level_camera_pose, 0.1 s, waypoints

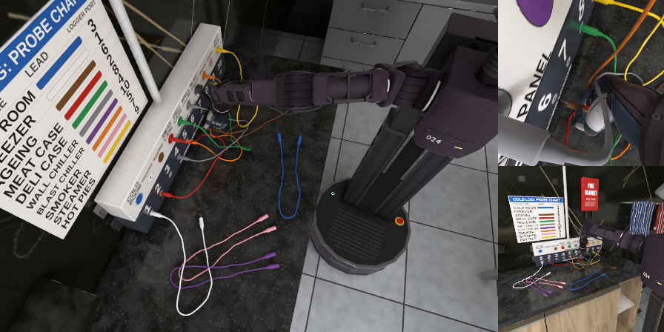R -175 852 635, -59 69 -42, 30 67 68, 2, tips 14 28 90, 16 47 92, 5 38 52, -9 36 47, -18 35 42. Base. Camera 903, -3 87 50, 100 3 0
R456713409441569458530567568002t500500500i500500500m500500500r500500500l500500500 B500500500

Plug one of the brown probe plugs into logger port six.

R456713409438567460528567569000t502508497i502492496m500499501l501499501
